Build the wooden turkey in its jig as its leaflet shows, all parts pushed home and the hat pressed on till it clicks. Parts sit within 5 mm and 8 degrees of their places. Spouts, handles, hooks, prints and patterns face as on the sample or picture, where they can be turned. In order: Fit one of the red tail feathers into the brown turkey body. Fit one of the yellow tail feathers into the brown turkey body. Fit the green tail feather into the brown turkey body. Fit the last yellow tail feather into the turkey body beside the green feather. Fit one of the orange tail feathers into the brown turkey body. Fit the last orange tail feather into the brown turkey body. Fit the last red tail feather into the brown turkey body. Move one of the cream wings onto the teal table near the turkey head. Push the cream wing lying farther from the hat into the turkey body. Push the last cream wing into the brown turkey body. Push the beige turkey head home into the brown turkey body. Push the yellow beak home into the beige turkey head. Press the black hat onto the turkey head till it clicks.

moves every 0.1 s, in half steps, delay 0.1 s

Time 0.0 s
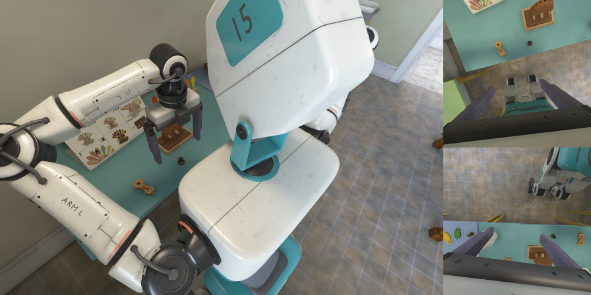C549 R535632429500600500428500430128e607564407 L480625352500600500571500570128e426574302

hold
B500500498
B500500492
B500500483
B500500474
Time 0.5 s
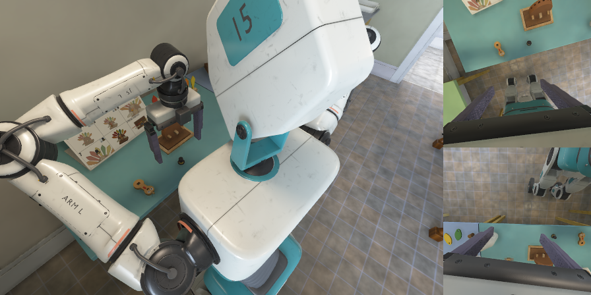C549 R537632429500600500427500431128e608564406 L481625352500600500573500569128e426574303

R502500501 B500500466
B500500459
L502500501 B500500452
R502500501 B500500446
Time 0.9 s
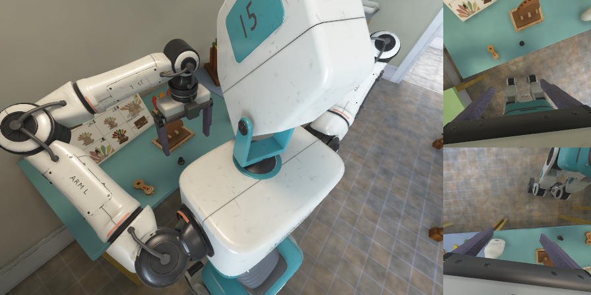C549 R551632429500600500420500440128e618564399 L487625359500600500580500560128e427574314

B500500439
B500500434
B500500430
R501500498 B500500426
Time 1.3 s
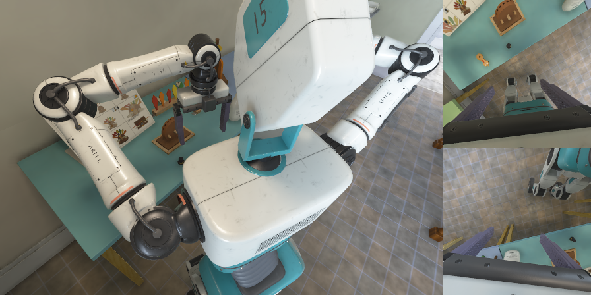C549 R576632424500600500410500456128e634564382 L499625368500600500590500544128e431574335

B500500422
B500500420
B500500420
B500500420
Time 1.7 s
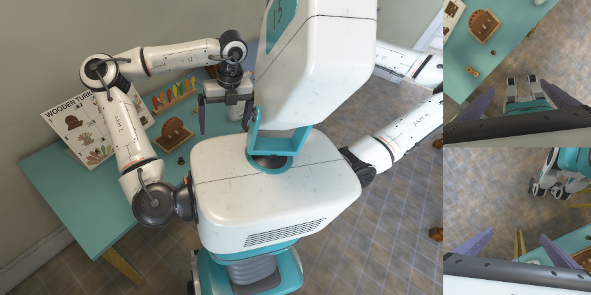C549 R604632411500600500402500479128e651564357 L516625375500600500598500521128e442574360

L500500500 B500500420
B500500421
B500500423
B500500426
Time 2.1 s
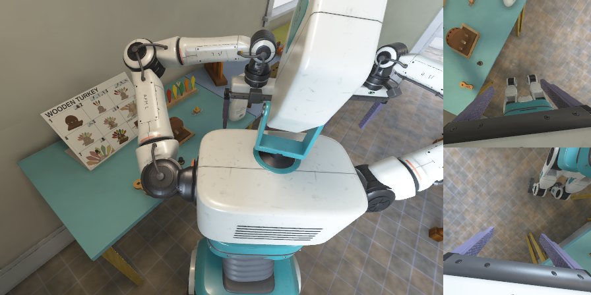C549 R628632392500600500400500504128e661564328 L535625379500600500600500496128e459574382

R500500500 B500500431
B500500436
B500500441
B500500447
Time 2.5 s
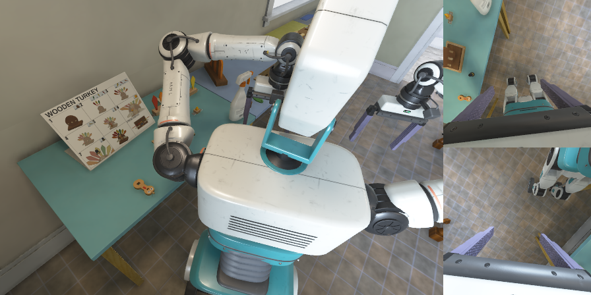C549 R645632371500600500403500525128e664564301 L551625378500600500597500476128e478574397

B500500454
B500500461
R499500502 B500500468
B500500477
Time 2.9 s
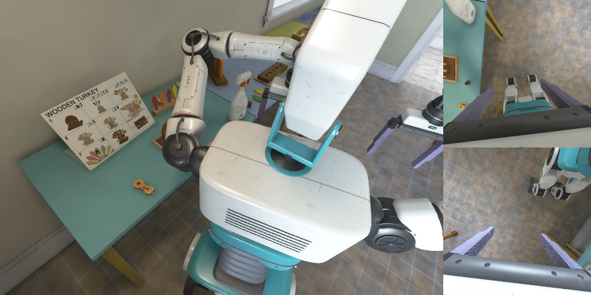C549 R654632356500600500407500538128e662564283 L561625375500600500593500463128e492574405

B500500485
R498500501 L498500501
B504500499
B512500501
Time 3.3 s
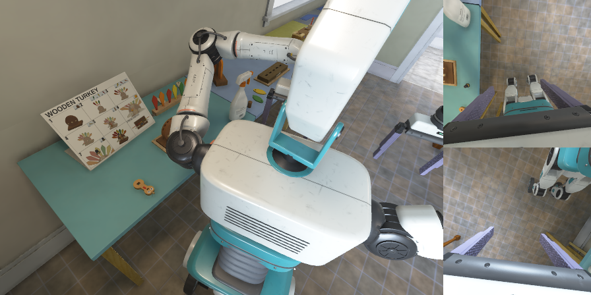C549 R655632352500600500409500541128e661564277 L563625375500600500591500459128e498574407

B522500500
B532500500
B541500500
B549500501
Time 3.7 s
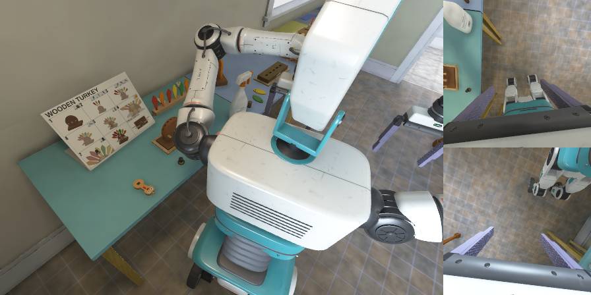C549 R659632360500600500409500541128e664564285 L567625382500600500591500459128e501574415

B555500501
B560500501
B563500501
B566500501
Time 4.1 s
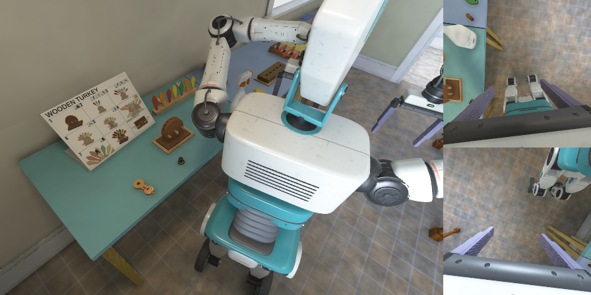C549 R670632386500600500409500541128e674564307 L578625408500600500591500459128e510574437

B567500501
B566500500
B563500500
B559500501
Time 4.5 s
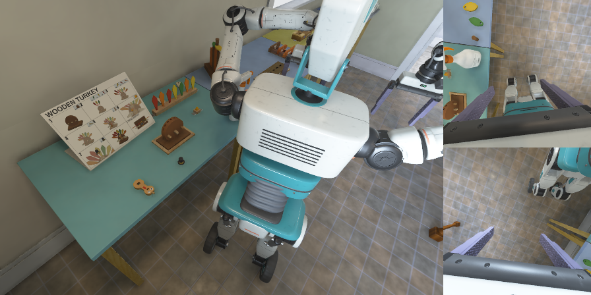C549 R681632410500600500409500541128e686564335 L588625432500600500591500460128e522574464

B554500501
B548500501
B541500501
B532500500
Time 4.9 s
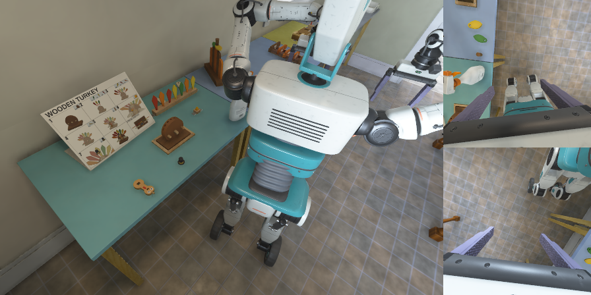C549 R691632435500600500408500540128e696564357 L599625456500600500592500460128e532574486

B522500500
B512500500
B504500501
B500500504
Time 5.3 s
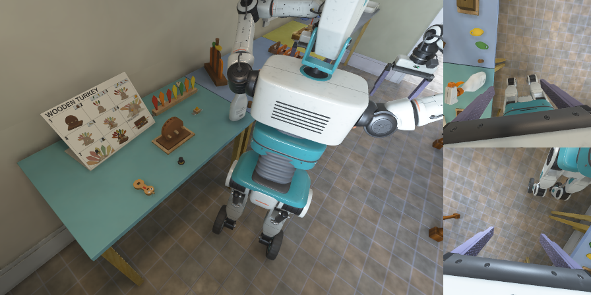C549 R695632442500600500408500540128e701564367 L602625464500600500592500460128e536574496

B499500509
B500500515
B501500521
R499500502 B501500526
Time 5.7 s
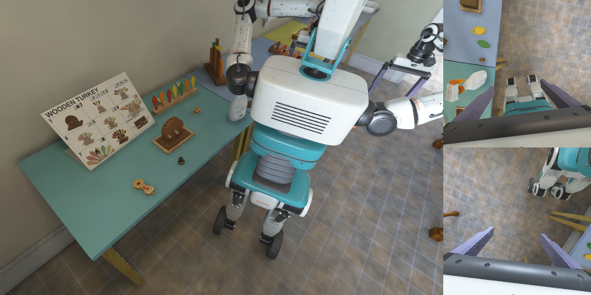C549 R693632446500600500407500537128e701564370 L600625464500600500593500463128e533574494

B500500531
B500500536
B500500541
R499500502 B500500546
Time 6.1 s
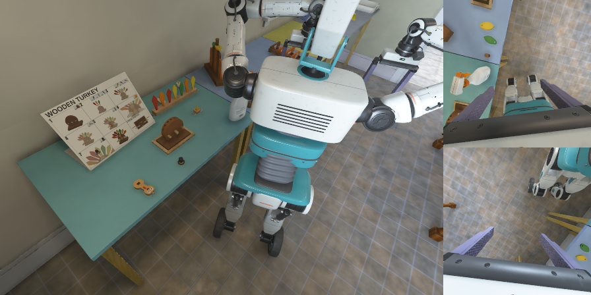C549 R688632456500600500404500529128e703564382 L593625466500600500596500471128e524574490

L498500501 B500500551
B500500555
B500500558
B500500562
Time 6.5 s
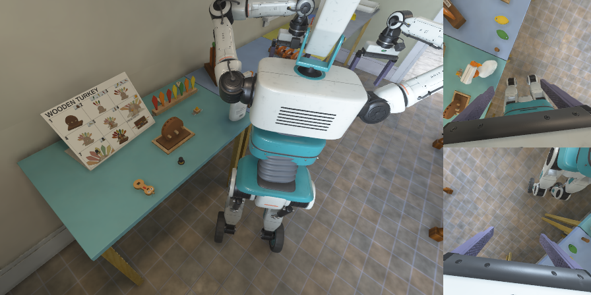C549 R676632472500600500401500514128e702563402 L581625468500600500599500486128e509574480

B500500566
B500500570
B500500573
R499500502 B500500575
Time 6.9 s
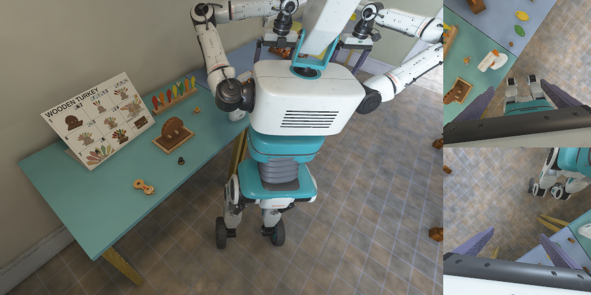C549 R655632492500600500400500491128e698563427 L564625466500600500600500509128e492574464

B500500577
B500500579
B500500581
B500500582
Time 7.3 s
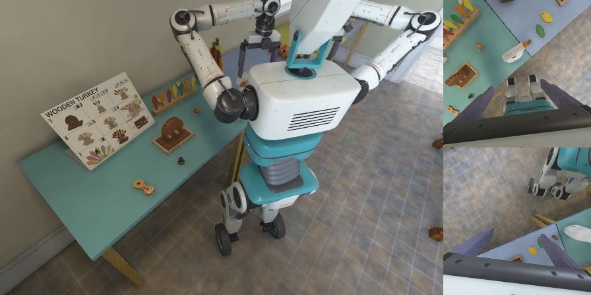C549 R628632508500600500406500467128e686563454 L546625461500600500594500533128e478574442

B500500583
B500500584
B500500585
B500500584
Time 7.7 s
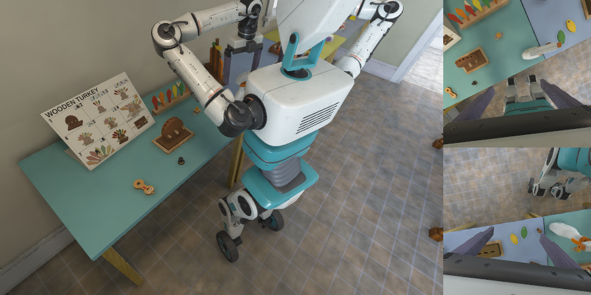C549 R601632516500600500415500447128e666563479 L531625452500600500585500553128e468574414

B500500583
B500500583
B500500582
B500500580
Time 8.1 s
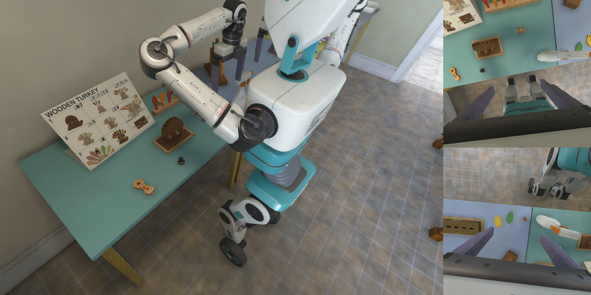C549 R564632518500600500434500425128e640563499 L516625435500600500565500576128e466574385

B500500577
B500500575
B500500573
B500500571
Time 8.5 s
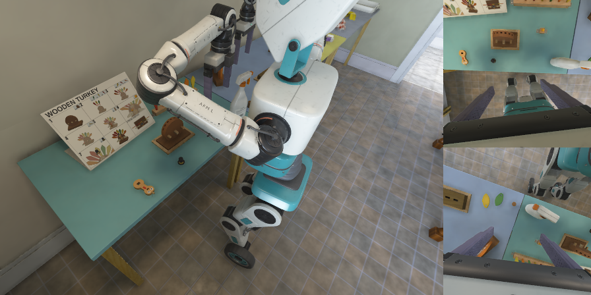C549 R534632510500600500454500411128e613563511 L507625419500600500546500589128e470574358

B500500567
B500500563
B500500559
B500500556
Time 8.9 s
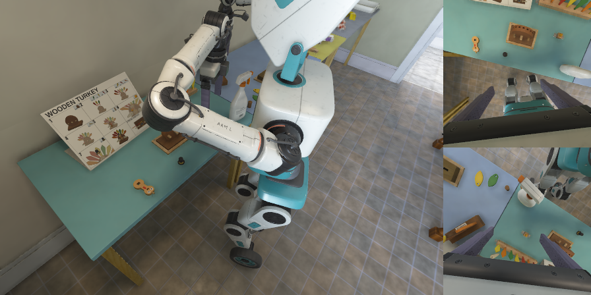C549 R514632500500600500471500404128e587563515 L503625406500600500529500596128e480574336

B500500552
R502500501 B500500547
B500500542
B500500537
